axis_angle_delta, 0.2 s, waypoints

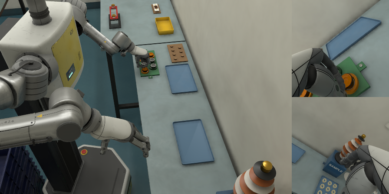R 419 -376 1241, 5 1 -100, 98 18 5, 104, tips 9 -10 133, 25 112 135, 7 113 135, -11 113 131. L 314 482 836, 5 1 -100, -97 -24 -5, 0, tips 19 -44 122, 20 -56 123, 7 -48 70, -11 -46 62. Base. Camera 577 -823 1920, -14 69 -71, 99 16 -3

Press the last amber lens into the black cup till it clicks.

right position: 0.0 0.0 0.0
left position: 0.5 -0.3 0.7; thumb: 0.1 -0.7 -0.2; index: 0.0 0.5 -0.2; middle: 0.0 -0.1 -0.1; ring: 0.0 0.0 -0.1
base: 0.0 0.0 0.0
